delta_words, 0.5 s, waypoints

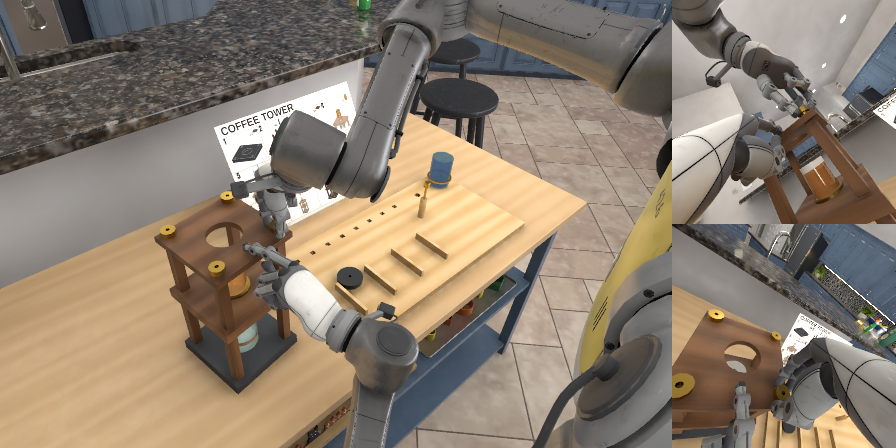R -85 514 594, 0 100 0, -38 0 92, 20, tips 16 33 134, 26 68 136, 7 70 135, -10 44 66. L -105 585 524, -75 49 45, 42 87 -24, 0, tips 27 -85 102, 31 -119 131, 5 -44 70, -11 -40 63. Base. Camera 836, 2 65 76, 100 -2 0

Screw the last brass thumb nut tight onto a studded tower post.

R up 1 away 2 ccw 65 open 2t500500501i500499500m500501501r500500504 L down 5 away 1 tipnear 1 tipright 1t500500500i498519504m500500499r500500500 B500500500
